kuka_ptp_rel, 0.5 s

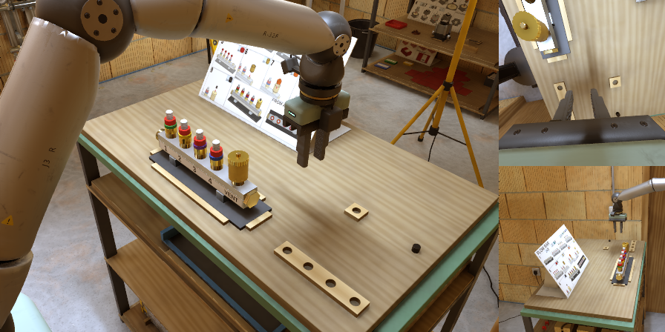R joints -15 34 -23 79 14 70 86, 626 0 193, 0 0 -100, 99 -10 0, 30. Torso joints 543. Base. Camera 83 -424 668, 54 59 -59, 74 -67 2

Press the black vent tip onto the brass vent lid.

PTP_REL {A1 19.04, A2 13.75, A3 12.83, A4 -17.15, A5 -6.26, A6 1.32, A7 -62.22}
